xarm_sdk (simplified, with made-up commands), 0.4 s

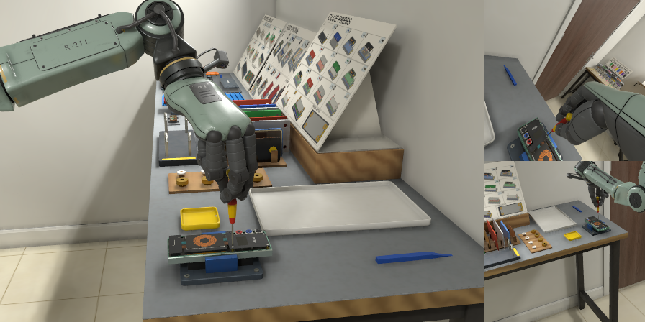R 573 -217 137, 3 -9 -100, 8 -99 9, 1, tips 22 45 148, 31 67 150, 8 62 149, -14 51 70. Base. Camera 245 -787 425, 49 80 -35, 85 -52 0
arm.set_servo_cartesian([572.9, -216.7, 136.6, 174.8, -1.5, 4.6])
arm.set_gripper_position(4)
arm.move_thumb(21.5, 44.8, 148.4)
arm.move_index(31.0, 66.7, 150.5)
arm.move_middle(7.6, 62.1, 149.3)
arm.move_ring(-13.6, 51.1, 69.6)
base.move(0.0, 0.0, 0.0)

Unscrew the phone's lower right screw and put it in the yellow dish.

arm.set_servo_cartesian([569.8, -219.1, 134.4, 174.6, -2.2, 36.3])
arm.set_gripper_position(0)
arm.move_thumb(22.3, 50.5, 146.8)
arm.move_index(29.4, 60.6, 148.5)
arm.move_middle(7.7, 61.9, 149.4)
arm.move_ring(-13.6, 51.1, 69.5)
